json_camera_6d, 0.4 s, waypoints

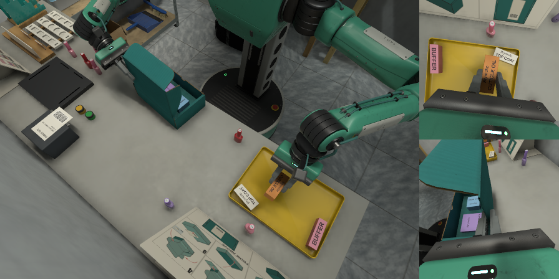R -266 -223 810, 65 73 22, -65 68 -34, 6. L 193 123 646, -24 68 69, -76 -57 30, 29. Base. Camera 752, -1 -46 -89
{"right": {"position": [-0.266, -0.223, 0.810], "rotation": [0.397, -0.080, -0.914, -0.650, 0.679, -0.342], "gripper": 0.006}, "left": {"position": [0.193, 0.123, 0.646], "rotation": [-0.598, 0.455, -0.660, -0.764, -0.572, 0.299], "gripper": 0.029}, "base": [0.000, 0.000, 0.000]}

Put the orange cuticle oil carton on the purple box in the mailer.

{"right": {"position": [-0.267, -0.223, 0.812], "rotation": [0.394, -0.079, -0.915, -0.651, 0.679, -0.339], "gripper": 0.000}, "left": {"position": [0.119, 0.022, 0.696], "rotation": [-0.597, 0.460, -0.658, -0.764, -0.577, 0.290], "gripper": 0.023}, "base": [0.000, 0.000, 0.000]}
